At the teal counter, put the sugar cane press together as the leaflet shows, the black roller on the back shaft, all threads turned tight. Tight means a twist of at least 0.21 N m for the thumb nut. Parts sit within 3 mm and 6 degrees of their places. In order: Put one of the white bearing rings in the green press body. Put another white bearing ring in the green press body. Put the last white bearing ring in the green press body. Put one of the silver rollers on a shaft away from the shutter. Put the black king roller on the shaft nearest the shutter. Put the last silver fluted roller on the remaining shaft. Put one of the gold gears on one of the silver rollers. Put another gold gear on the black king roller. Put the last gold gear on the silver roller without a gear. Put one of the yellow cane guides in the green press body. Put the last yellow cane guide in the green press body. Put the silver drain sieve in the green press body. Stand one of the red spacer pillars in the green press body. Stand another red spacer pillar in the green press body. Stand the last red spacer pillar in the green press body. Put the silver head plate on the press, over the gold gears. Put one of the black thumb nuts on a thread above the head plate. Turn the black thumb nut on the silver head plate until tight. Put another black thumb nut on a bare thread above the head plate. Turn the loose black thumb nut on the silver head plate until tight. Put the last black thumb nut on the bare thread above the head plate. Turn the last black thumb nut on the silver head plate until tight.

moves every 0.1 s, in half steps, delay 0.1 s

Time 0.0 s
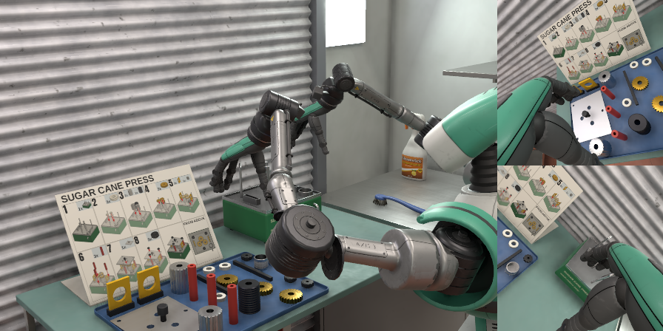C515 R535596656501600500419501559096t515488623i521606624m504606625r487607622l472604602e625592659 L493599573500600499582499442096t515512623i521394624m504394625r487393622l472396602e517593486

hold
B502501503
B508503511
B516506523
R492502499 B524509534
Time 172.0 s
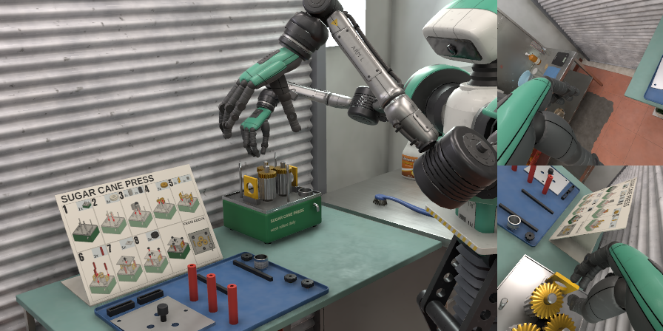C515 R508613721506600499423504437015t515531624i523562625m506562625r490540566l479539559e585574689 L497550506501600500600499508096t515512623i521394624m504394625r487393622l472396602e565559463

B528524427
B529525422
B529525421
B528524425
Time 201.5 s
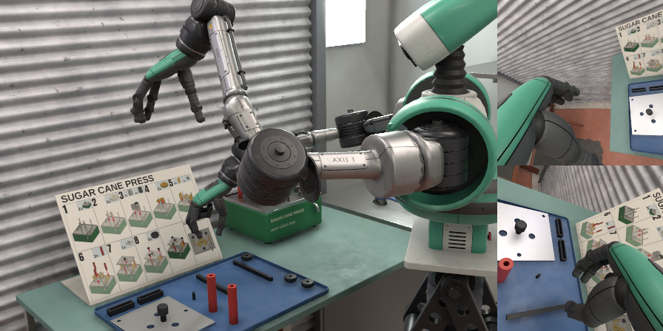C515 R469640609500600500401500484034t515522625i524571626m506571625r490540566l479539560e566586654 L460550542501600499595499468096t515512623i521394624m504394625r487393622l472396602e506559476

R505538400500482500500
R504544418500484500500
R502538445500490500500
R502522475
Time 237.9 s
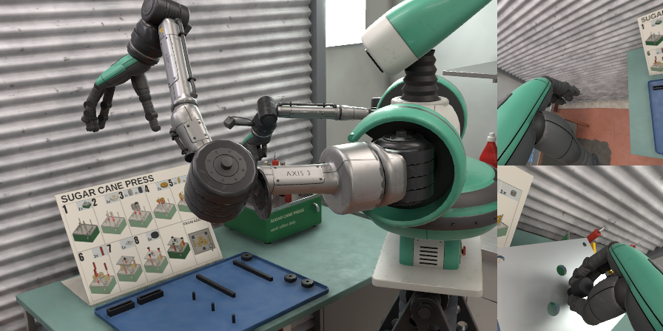C515 R500616682499600500475500597007t515531623i524556626m505552625r490543556l478542551e593574658 L441550525501600499595499467096t515512623i521394624m504394625r487393622l472396602e487559459

R556472600502534500500
R557470602502534500500
R556472600500532500500
R556474598500532500500
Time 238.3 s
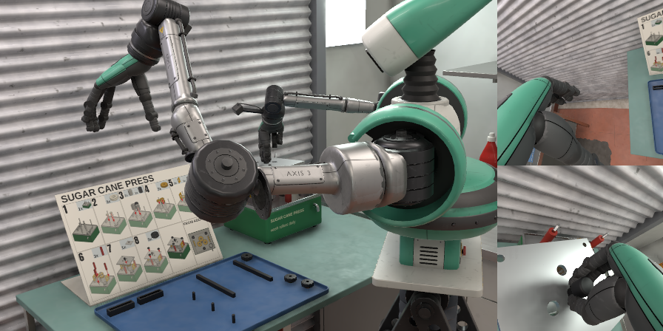C515 R511612703499600500498500600007t515531623i524556626m505552625r490543556l478542551e596571658 L441550525501600499595499467096t515512623i521394624m504394625r487393622l472396602e487559459

R548486585502528500500
R538498566502524500500t501516495i498487495m500495497
R520504535
R508500511
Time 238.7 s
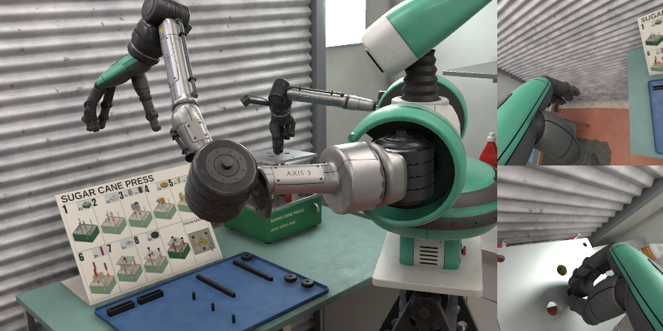C515 R519611718499600500514501599007t515532623i525555626m506552624r490543556l478542551e594572658 L441550525501600499595499467096t515512623i521394624m504394625r487393622l472396602e487559459

R500494498502500500500
hold
hold
R497496507504502499500
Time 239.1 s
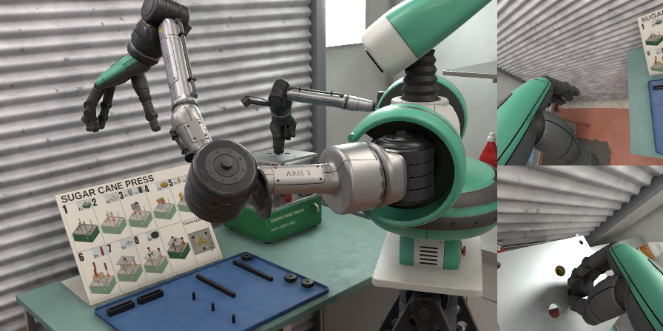C515 R519611718500600500514500599007t514532623i526555626m506552624r490543556l478542551e594572658 L441550525501600499595499468096t515512623i521394624m504394625r487393622l472396602e487559459

R491498518506506499500
R486500523506506499500t503515496
R484500523506506499500e467500500
R487500521508506499500e473500499
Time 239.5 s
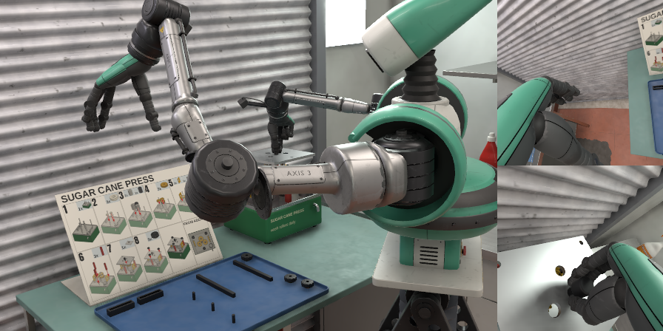C515 R517613722501600504518496598007t514532623i526555626m506552624r490543556l478542551e589573658 L441550525501600499595499467096t515512623i521394624m504394625r487393622l472396602e487559459

R491500516508506499500
R494504509506504499500
R497506505t504516495m500495498
R500506500
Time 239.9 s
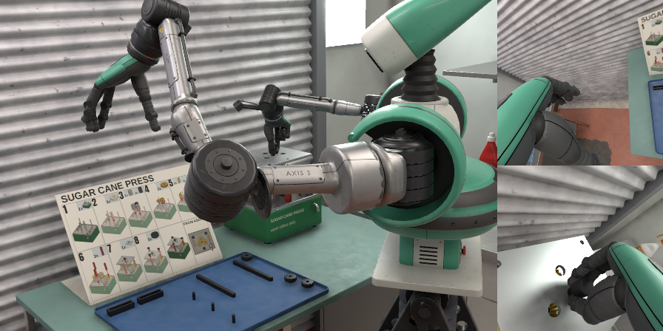C515 R515614725502600507521492597007t514531623i526555626m506552624r490543556l478542551e585574657 L441550525501600499595499467096t515512623i521394624m504394625r487393622l472396602e487559459

R502504498
R502502498
R502502498
R502502498
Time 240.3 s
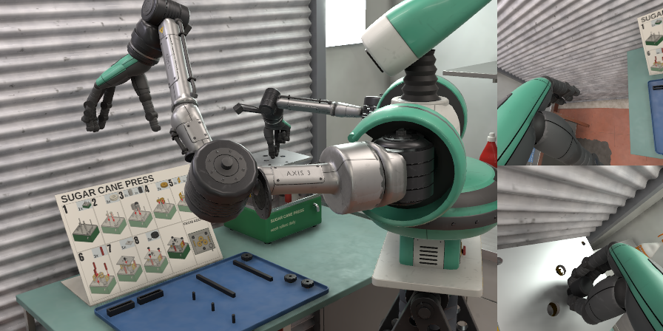C515 R515616725502600507521492597007t515531624i526555626m506552625r490543556l478542551e585575657 L441550525501600499595499467096t515512623i521394624m504394625r487393622l472396602e487559459

R500502498
R500500498
hold
hold
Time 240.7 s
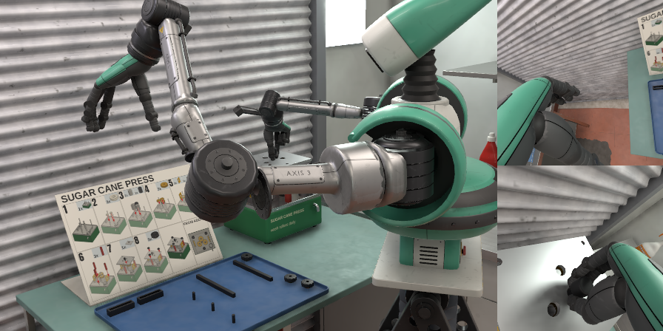C515 R515618725502600507521492597007t515531623i526555626m506552625r490543556l478542551e585575657 L441550525501600499595499467096t515512623i521394624m504394625r487393622l472396602e487559459

hold
hold
R501492496
Ri495487495
R501492496
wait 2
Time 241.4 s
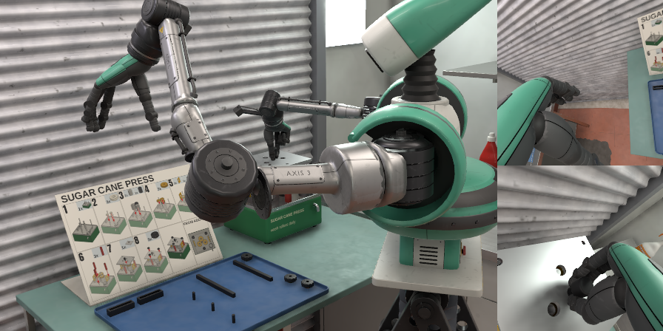C515 R515617725502600507521492597007t515531623i524556626m506552625r490543556l478542551e586575657 L441550525501600499595499467096t515512623i521394624m504394625r487393622l472396602e487559459

R501502496498500500500
R501510496
R502514498498500500500
R500514498
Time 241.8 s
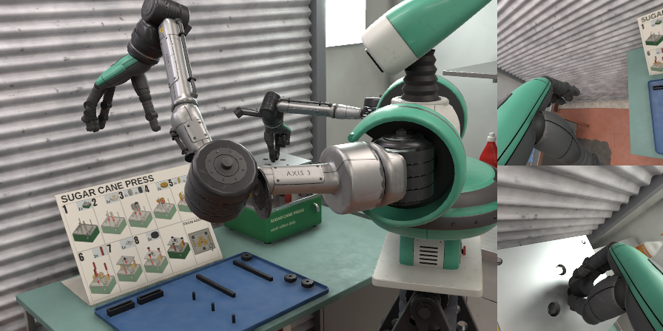C515 R515620725502600506521493598007t515531623i524556626m506552625r490543556l478542551e585576657 L441550525501600499595499467096t515512623i521394624m504394625r487393622l472396602e487559459

R500514498498500500500
R502512498
R502504498
hold
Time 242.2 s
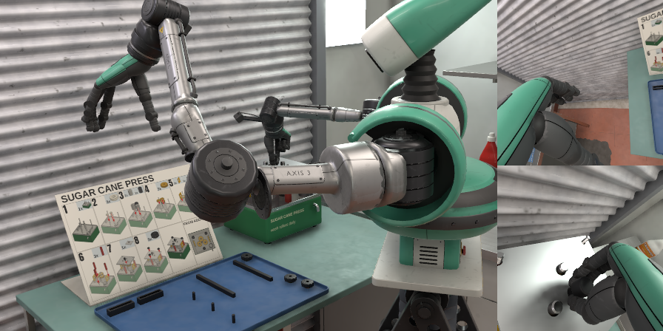C515 R515623725502600505520494598007t515532623i524556626m506552625r490543556l478542551e585577657 L441550525501600499595499467096t515512623i521394624m504394625r487393622l472396602e487559459

hold
R502498498t503512497i498489496m500497498
Rt501504499i499496499m500499499
Rt500499500i500501500m500501500
Rt500499500i499501500m500502500
Rt500498500i499501499m500502500
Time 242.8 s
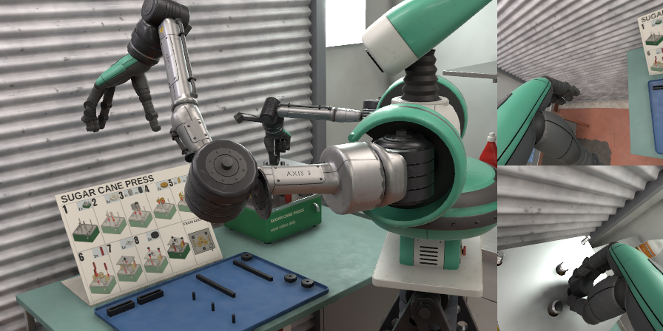C515 R515623725502600505521494598011t515530624i524558627m506553625r490543556l478542551e585577657 L441550525501600499595499467096t515512623i521394624m504394625r487393622l472396602e487559459

Rt500498500i499502500m500503500
Rt500494500i500506499m500508500r500499501l500499501
R500498498t500489500i500515499m500517500r500499502
R500498498500498500500t500492501i500513499m500514501r500498506l501498505
